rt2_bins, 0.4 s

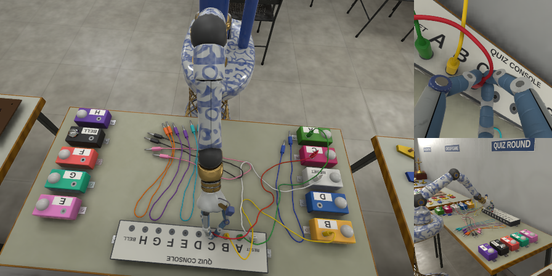R 771 59 90, 76 11 -64, 13 -99 -2, 5, tips 0 -9 146, 7 5 147, -7 12 144. Base. Camera 857 22 844, -49 -1 -87, -7 100 3

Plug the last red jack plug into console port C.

0 127 126 134 128 128 128 237 128 106 136 153 142 140 110 139 138 128 128 128
